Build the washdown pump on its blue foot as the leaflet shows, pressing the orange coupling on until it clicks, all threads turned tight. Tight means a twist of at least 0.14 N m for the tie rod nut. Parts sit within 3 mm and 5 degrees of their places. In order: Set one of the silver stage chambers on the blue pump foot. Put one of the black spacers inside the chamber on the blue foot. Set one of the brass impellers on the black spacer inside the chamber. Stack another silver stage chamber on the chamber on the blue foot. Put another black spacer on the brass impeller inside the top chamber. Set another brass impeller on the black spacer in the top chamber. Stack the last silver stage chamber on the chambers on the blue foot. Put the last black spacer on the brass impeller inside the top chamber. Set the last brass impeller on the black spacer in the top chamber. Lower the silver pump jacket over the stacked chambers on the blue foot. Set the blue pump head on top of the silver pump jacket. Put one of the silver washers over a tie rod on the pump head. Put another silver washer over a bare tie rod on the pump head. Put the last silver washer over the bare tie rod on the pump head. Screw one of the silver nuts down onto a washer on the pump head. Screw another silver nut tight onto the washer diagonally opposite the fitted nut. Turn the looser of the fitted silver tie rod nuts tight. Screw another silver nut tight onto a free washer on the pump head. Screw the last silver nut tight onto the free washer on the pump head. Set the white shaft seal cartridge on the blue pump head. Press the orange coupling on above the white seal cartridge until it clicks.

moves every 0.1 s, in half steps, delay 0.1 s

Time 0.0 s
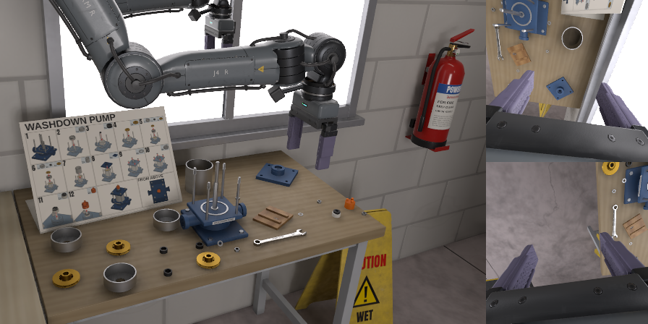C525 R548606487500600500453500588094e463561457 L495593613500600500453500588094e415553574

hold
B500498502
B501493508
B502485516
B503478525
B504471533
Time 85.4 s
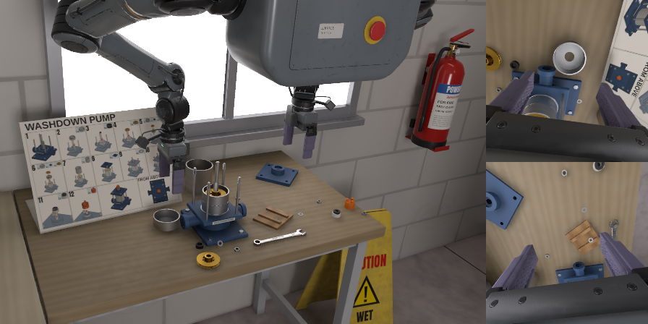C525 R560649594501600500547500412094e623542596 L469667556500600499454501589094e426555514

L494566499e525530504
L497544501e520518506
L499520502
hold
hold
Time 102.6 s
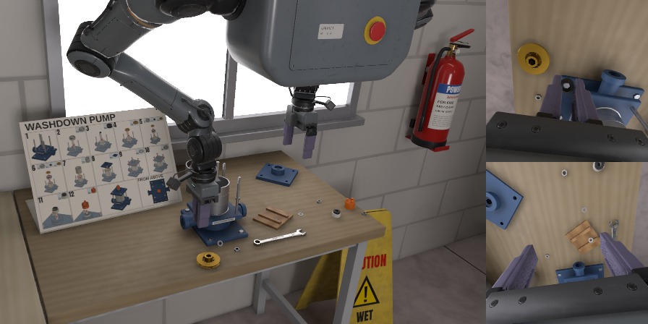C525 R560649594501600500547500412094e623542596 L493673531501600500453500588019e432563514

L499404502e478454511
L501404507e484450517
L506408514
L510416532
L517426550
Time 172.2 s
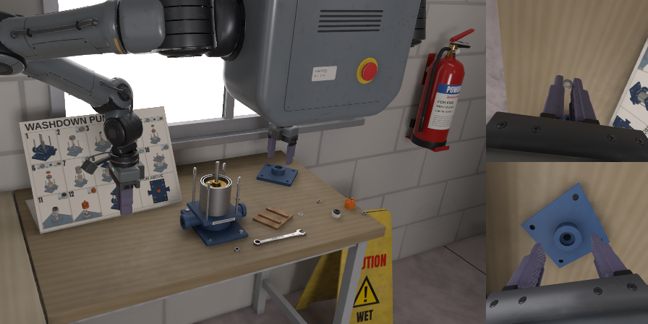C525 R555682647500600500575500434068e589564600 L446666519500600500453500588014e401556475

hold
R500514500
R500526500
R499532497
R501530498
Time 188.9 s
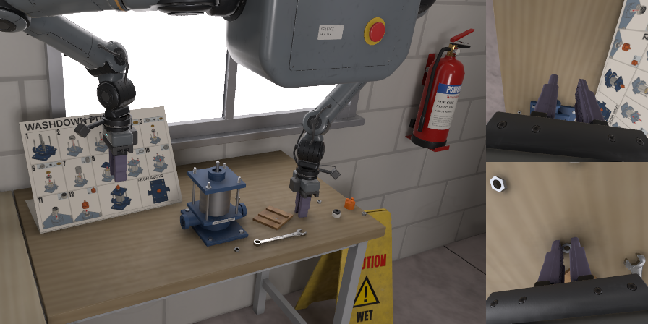C525 R568697583500600500531500405014e610564590 L440648530500600500453500588028e402538481

L500500500
hold
hold
R498484499
R495466497
R481444492
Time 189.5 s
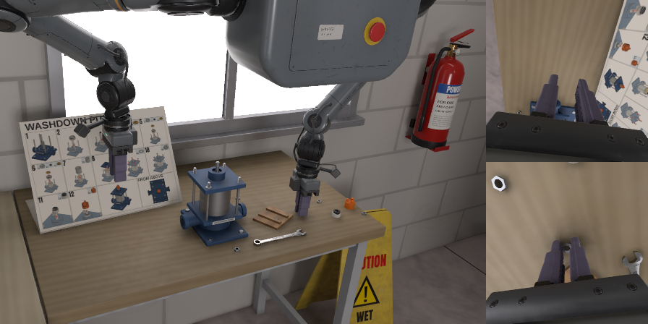C525 R568694583500600500531500405014e611562591 L440648530500600500453500588028e402538481

R466430482e504464518
R452426475e491468518
R444430470e478478516
R436436463e467486514
R432440461e457492513
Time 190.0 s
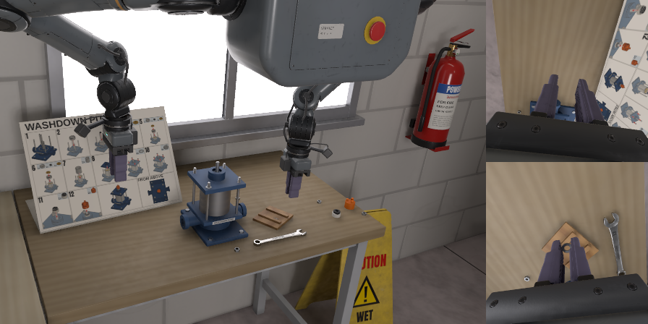C525 R555675575500600500531500405014e608555595 L440648530500600500453500588028e402538481

R429440462e446494512
R431442463e442494510
R431442463e436492509
R430444461
R429444462
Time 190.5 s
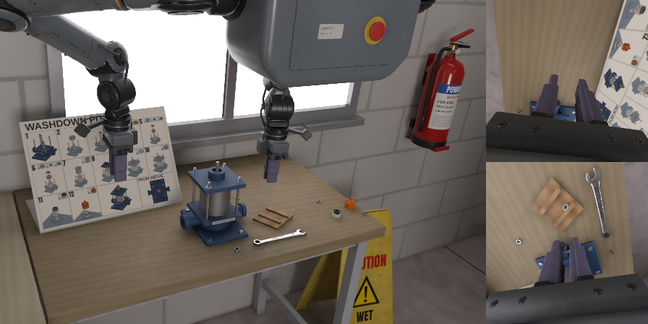C525 R535658565500600500531500405014e592553598 L440648530500600500453500588028e402538481

R429446462
R431452463
R437464464
R457488475
R475510487
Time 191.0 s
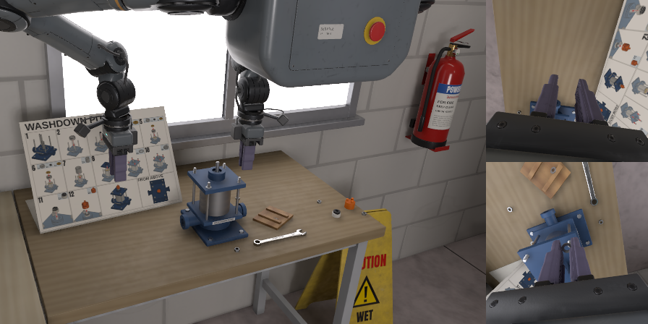C525 R518648556500600500531500405014e574553596 L440648530500600500453500588028e402538481

R491512495e487502495
hold
hold
hold
R500512500
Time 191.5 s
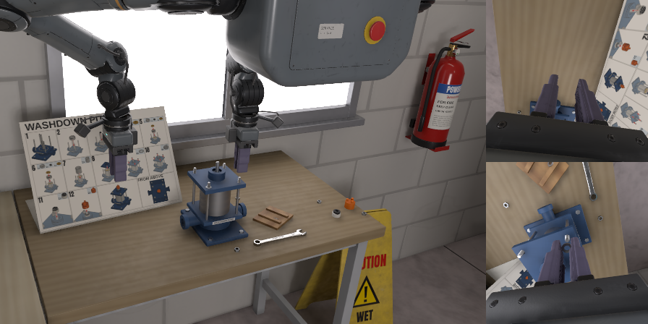C525 R517649555500600500531500405014e572553596 L440648530500600500453500588028e402538481

R502524501
R502524501
R500518500
R500514500
R500512500
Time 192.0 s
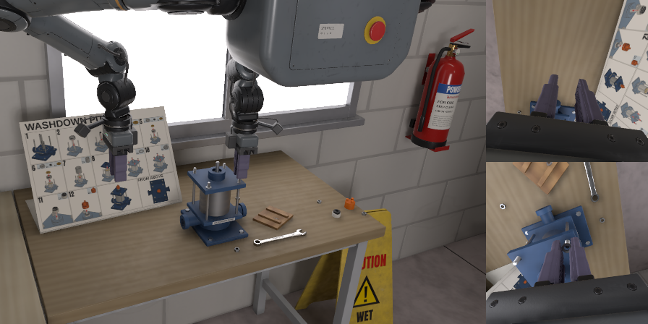C525 R517654555500600500531500405014e572555595 L440648530500600500453500588028e402538481

hold
R500502500
hold
hold
R500508500
R500514500500500500510
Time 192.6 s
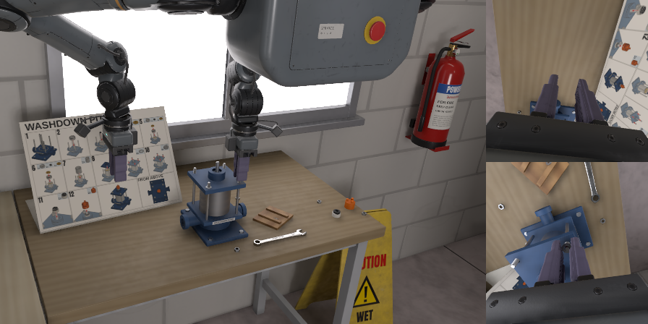C525 R517656555500600500531500405014e572557594 L440648530500600500453500588028e402538481

R500510500
hold
hold
hold
hold
R504484502
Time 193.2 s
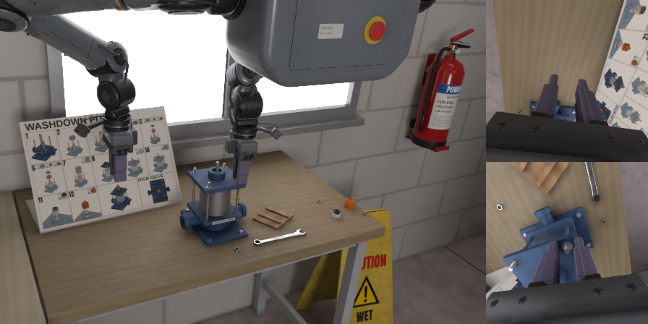C525 R517657555500600500531500405024e572557594 L440648530500600500453500588028e402538481

R509470505500498500504
R526474514500492500500
R542490523500486500500
R547506523500476500500
R541516522500468500500e535486512
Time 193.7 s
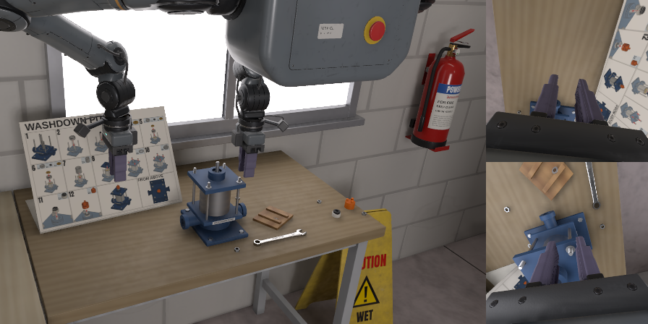C525 R524653559500600500538500408028e581553597 L440648530500600500453500588028e402538481

R541524522500466500500
R548532525500466500500
R552538526500464500500
R550542525500464500500
R542542523500464500500
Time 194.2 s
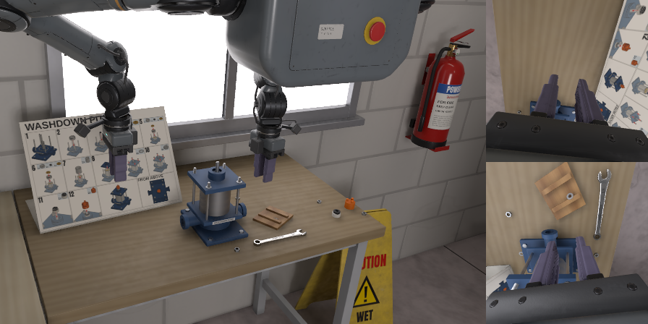C525 R537661565500600500567500425028e592552598 L440648530500600500453500588028e402538481

R537542520500466500500
R535550519500474500500e518508496
R537562520500482500500e513514493
R530574516502490501500e518536483
R522578510e519552474
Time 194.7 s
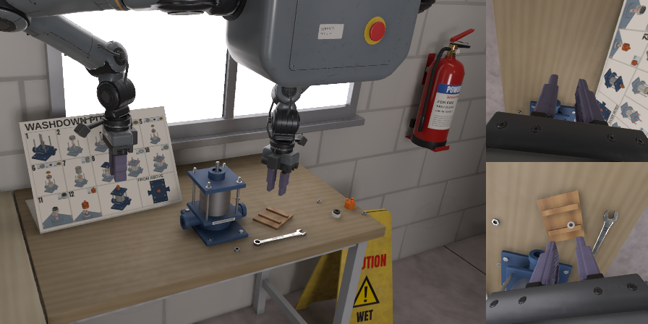C525 R547676571500600500583500444028e597557596 L440648530500600500453500588028e402538481

R513562505
R503540504
R499518502
hold
hold
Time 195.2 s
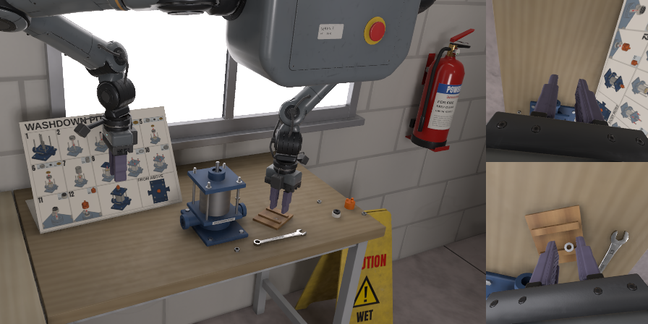C525 R549688572500600500583500444028e597563593 L440648530500600500453500588028e402538481

R499500502
R499502502
R498512499
R501522498
R501526498
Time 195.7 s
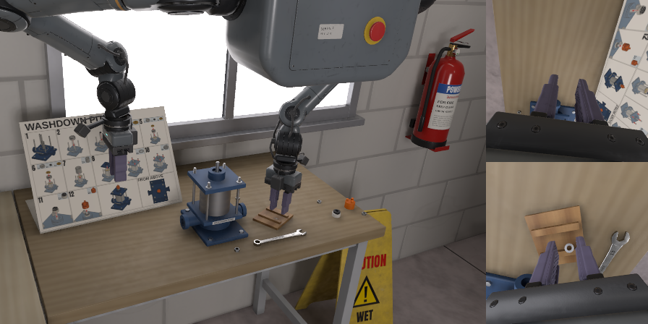C525 R549690572500600500583500444028e596565592 L440648530500600500453500588028e402538481

R501522498
R496516498
R497512496
hold
hold
